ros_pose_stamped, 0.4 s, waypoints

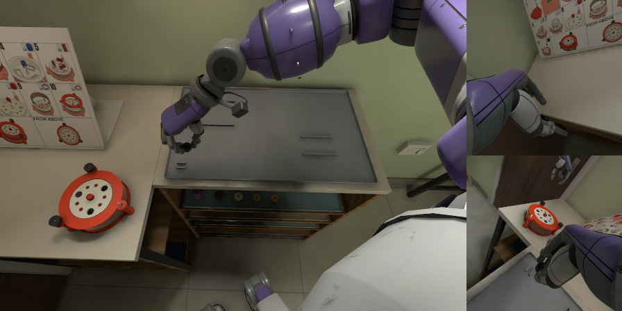R 433 -74 95, 0 5 -100, 19 98 5, 15, tips 15 31 124, 24 60 125, 6 61 124, -10 43 56. L 440 445 132, 0 0 -100, -98 -18 0, 22, tips 15 -21 124, 15 -72 125, 6 -43 74, -10 -40 66. Base. Head -29 60. Camera 130 -33 533, 44 -25 -86, -49 -87 0
right_pose: {position: {x: 0.4333, y: -0.0735, z: 0.0955}, orientation: {x: -0.097, y: -0.995, z: -0.024, w: 0.002}}
right_gripper: {position: 0.0151}
right_thumb: {thumb_x: 0.0153, thumb_y: 0.0308, thumb_z: 0.1242}
right_index: {index_x: 0.0236, index_y: 0.0605, index_z: 0.1251}
right_middle: {middle_x: 0.0064, middle_y: 0.0613, middle_z: 0.1241}
right_ring: {ring_x: -0.0099, ring_y: 0.0429, ring_z: 0.0561}
left_pose: {position: {x: 0.4403, y: 0.4447, z: 0.1321}, orientation: {x: 0.767, y: -0.642, z: -0.001, w: 0.002}}
left_gripper: {position: 0.0215}
left_thumb: {thumb_x: 0.0147, thumb_y: -0.0210, thumb_z: 0.1244}
left_index: {index_x: 0.0155, index_y: -0.0722, index_z: 0.1250}
left_middle: {middle_x: 0.0059, middle_y: -0.0429, middle_z: 0.0741}
left_ring: {ring_x: -0.0101, ring_y: -0.0401, ring_z: 0.0658}
base: {forward: 0.0000, left: 0.0000, turn_left: 0.000}
head: {pan: -0.510, tilt: 1.041}

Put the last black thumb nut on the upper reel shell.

right_pose: {position: {x: 0.4386, y: 0.0273, z: 0.0969}, orientation: {x: -0.170, y: -0.985, z: -0.021, w: -0.004}}
right_gripper: {position: 0.0003}
right_thumb: {thumb_x: 0.0173, thumb_y: 0.0447, thumb_z: 0.1203}
right_index: {index_x: 0.0220, index_y: 0.0520, index_z: 0.1222}
right_middle: {middle_x: 0.0062, middle_y: 0.0569, middle_z: 0.1223}
right_ring: {ring_x: -0.0099, ring_y: 0.0430, ring_z: 0.0561}
left_pose: {position: {x: 0.4402, y: 0.4447, z: 0.1332}, orientation: {x: 0.767, y: -0.642, z: -0.001, w: 0.001}}
left_gripper: {position: 0.0214}
left_thumb: {thumb_x: 0.0146, thumb_y: -0.0211, thumb_z: 0.1244}
left_index: {index_x: 0.0154, index_y: -0.0715, index_z: 0.1250}
left_middle: {middle_x: 0.0059, middle_y: -0.0431, middle_z: 0.0744}
left_ring: {ring_x: -0.0101, ring_y: -0.0402, ring_z: 0.0657}
base: {forward: 0.0000, left: 0.0001, turn_left: 0.000}
head: {pan: -0.511, tilt: 1.040}
